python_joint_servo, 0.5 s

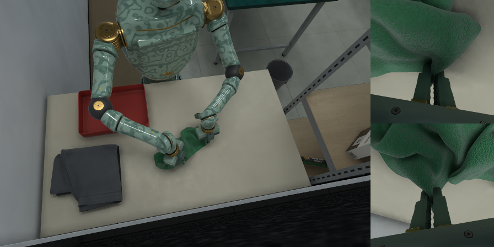R joints 89 29 -92 77 -118 68 -14, 634 -120 72, 28 27 -92, -70 71 0, 6. L joints 67 12 -66 78 76 -107 -92, 580 49 22, 26 0 -97, 4 100 1, 7. Torso joints 272. Base. Camera 836 -250 1136, -32 19 -93, 38 92 6
right.servo_j([1.556, 0.511, -1.602, 1.339, -2.066, 1.183, -0.245])
right.gripper.move(0.006)
left.servo_j([1.162, 0.203, -1.157, 1.359, 1.323, -1.867, -1.600])
left.gripper.move(0.007)
torso.move(0.272)
base.move(0.000, 0.000, 0.000)

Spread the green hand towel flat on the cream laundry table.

right.servo_j([1.556, 0.511, -1.602, 1.340, -2.066, 1.183, -0.243])
left.servo_j([1.175, 0.205, -1.151, 1.370, 1.345, -1.892, -1.585])
left.gripper.move(0.006)
